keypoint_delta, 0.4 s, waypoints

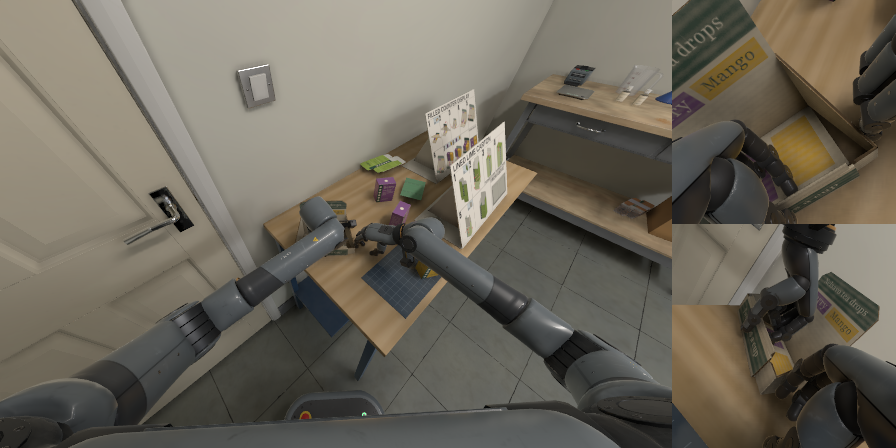R 105 617 437, -19 97 13, -82 -23 52, 32, tips 17 27 123, 27 82 126, 6 68 124, -14 68 121. L -32 615 434, 5 96 -29, 11 -29 -95, 2, tips 11 -32 123, 24 -55 122, 6 -45 63, -14 -43 57. Base. Camera 638, 0 75 66, 100 0 0

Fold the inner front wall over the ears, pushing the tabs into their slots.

R499502501506501496498500500t499494501i499492500m500500500r500501500 L502505500499502504500499496t507482495i499510496m500500500r500500501 B500500500
